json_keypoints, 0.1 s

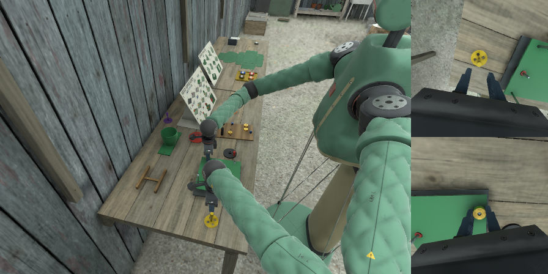R 663 70 65, 0 0 -100, 28 -96 0, 26. L 565 396 140, 0 -1 -100, 9 -100 1, 36. Base. Camera 484 890 944, 17 -73 -66, -97 -24 2
{"right": {"points": [662.3, 70.5, 184.8, 656.1, 92.3, 64.7, 669.0, 47.8, 64.9]}, "left": {"points": [565.2, 397.0, 260.3, 568.1, 368.3, 140.4, 562.9, 424.2, 140.1]}, "base": [0.0, 0.0, 0.000]}

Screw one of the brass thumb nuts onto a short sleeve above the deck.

{"right": {"points": [662.1, 70.3, 182.4, 664.3, 79.4, 62.3, 659.6, 60.0, 62.4]}, "left": {"points": [565.3, 397.0, 260.3, 568.2, 368.3, 140.4, 563.0, 424.2, 140.1]}, "base": [0.0, -0.1, 0.000]}
